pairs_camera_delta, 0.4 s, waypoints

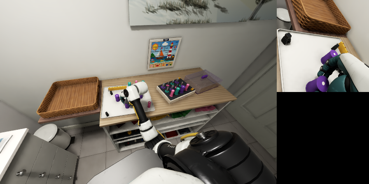R -87 81 725, -1 69 73, -83 -41 38, 31, tips 15 23 125, 24 67 125, 7 69 125, -10 40 66, -21 40 59. Base. Head -29 46. Camera 641, 0 -69 -73

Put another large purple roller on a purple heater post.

position x=+1 y=-3 z=-3 grip=-18 thumb thumb_x=+1 thumb_y=+13 thumb_z=-3 index index_x=-1 index_y=-3 index_z=-1 middle middle_x=+0 middle_y=-6 middle_z=-1 ring ring_x=+0 ring_y=+0 ring_z=-4 little little_x=+1 little_y=+0 little_z=-3
